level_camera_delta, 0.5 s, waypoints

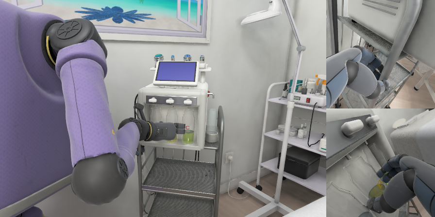R 30 270 784, 18 34 92, 98 1 -20, 47, tips 17 9 106, 26 71 106, 7 71 106. L -101 406 870, 67 56 -49, -60 1 -80, 9, tips 17 -28 104, 26 -53 107, 7 -53 107. Camera 1075, 0 24 97, 100 0 0

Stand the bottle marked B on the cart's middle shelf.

R501500506499500500489t500506500i500495500m500495500 L500500498498499500491t502481493i500517492m500510496
